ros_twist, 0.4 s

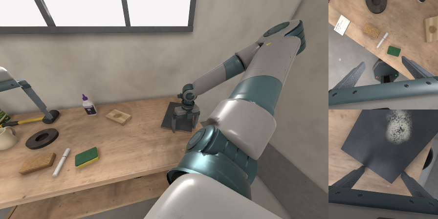R 252 -548 19, -1 0 -100, -68 -74 0, 128. L 603 -33 290, 0 0 -100, 0 -100 0, 128. Camera 100 -76 543, 42 -67 -61, -84 -54 0

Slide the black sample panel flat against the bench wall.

right_twist: {linear: {x: 0.137, y: 0.054, z: 0.001}, angular: {x: 0.00, y: -0.01, z: -0.40}}
right_gripper: {position: 0.128}
left_twist: {linear: {x: -0.001, y: 0.001, z: 0.000}, angular: {x: 0.00, y: 0.00, z: 0.00}}
left_gripper: {position: 0.128}
